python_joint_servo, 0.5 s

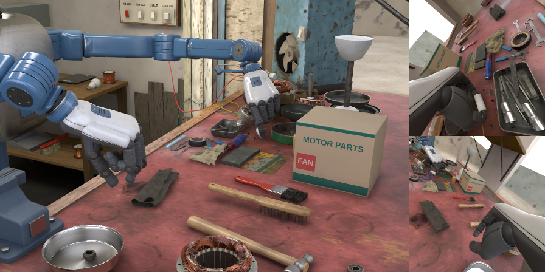R joints -47 112 43 79 135 -52 -32, 771 -560 1023, 3 18 -98, 88 47 11, 3, tips 21 49 176, 22 85 178, 9 62 106, -14 58 93, -31 55 85. L joints 86 32 -80 66 95 -61 -42, 938 172 906, 20 12 -97, -37 93 4, 29, tips 21 -32 177, 21 -104 178, 9 -62 92, -14 -58 82, -30 -58 75. Torso joints 241. Camera 1200 -1400 1452, -27 90 -34, 96 28 0
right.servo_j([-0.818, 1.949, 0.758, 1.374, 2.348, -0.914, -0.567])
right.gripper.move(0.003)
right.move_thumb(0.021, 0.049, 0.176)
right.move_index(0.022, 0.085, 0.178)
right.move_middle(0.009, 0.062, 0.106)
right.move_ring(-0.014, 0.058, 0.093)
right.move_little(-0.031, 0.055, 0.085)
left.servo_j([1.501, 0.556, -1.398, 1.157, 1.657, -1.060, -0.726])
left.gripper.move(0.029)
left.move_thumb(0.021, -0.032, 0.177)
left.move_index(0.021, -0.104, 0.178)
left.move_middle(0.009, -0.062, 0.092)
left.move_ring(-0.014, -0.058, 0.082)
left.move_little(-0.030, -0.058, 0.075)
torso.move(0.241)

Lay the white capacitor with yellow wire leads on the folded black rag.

right.move_little(-0.030, 0.056, 0.085)
left.servo_j([1.559, 0.547, -1.398, 1.156, 1.678, -1.105, -0.704])
left.gripper.move(0.014)
left.move_thumb(0.022, -0.045, 0.174)
left.move_index(0.022, -0.091, 0.176)
left.move_middle(0.009, -0.063, 0.089)
left.move_ring(-0.014, -0.061, 0.079)
left.move_little(-0.031, -0.060, 0.072)
